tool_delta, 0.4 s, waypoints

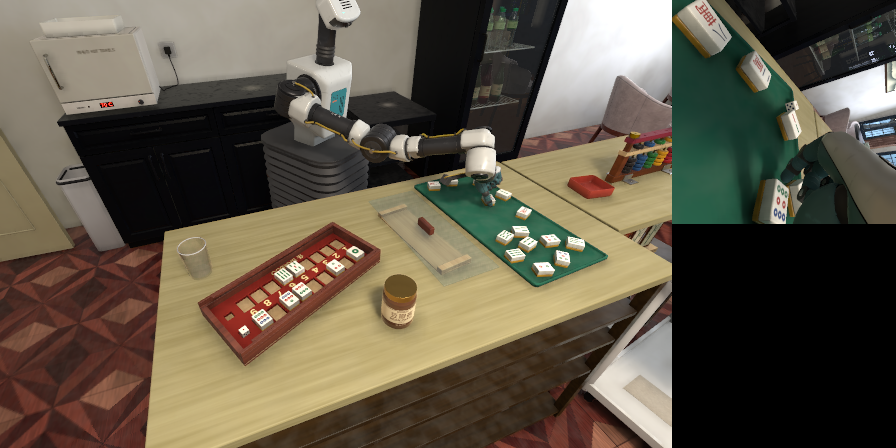R 474 583 914, 47 88 -1, 20 -9 98, 31, tips 15 15 124, 15 79 126, 6 44 74, -10 40 66, -21 40 59. Base. Camera 611, -2 60 80, 100 3 0

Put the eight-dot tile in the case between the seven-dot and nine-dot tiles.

R500500501500500500492t500505500i500494500m500500500r500500499l500500500 B500500500
